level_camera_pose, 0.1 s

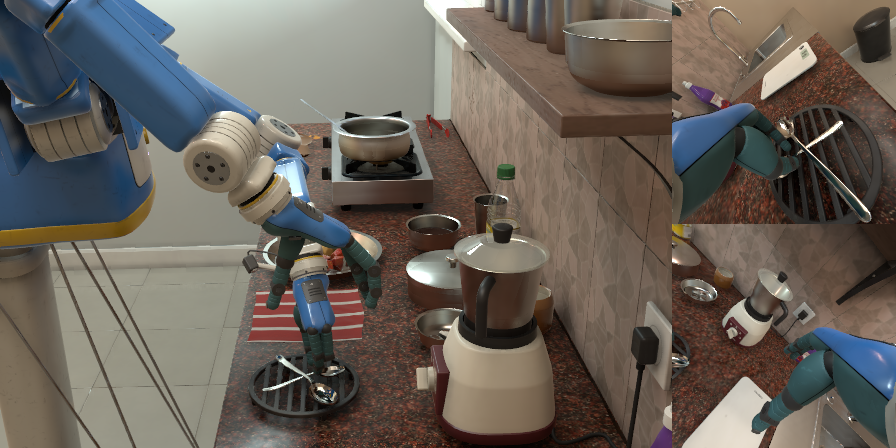R -30 448 888, 0 100 0, 100 0 9, 96, tips 15 -12 123, 21 106 124, 4 106 125. L -52 687 1128, 1 100 0, -35 0 94, 5, tips 15 -32 124, 16 -60 125, 6 -44 74. Base. Camera 736, -1 37 93, 100 3 0
R493612472500600500600500509096t500500500i500500500m500500500 L487672532501600500465500594005t500500500i500500500m500500500 B500500500

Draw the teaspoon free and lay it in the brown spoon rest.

L487673532500600500465500594005i499499500
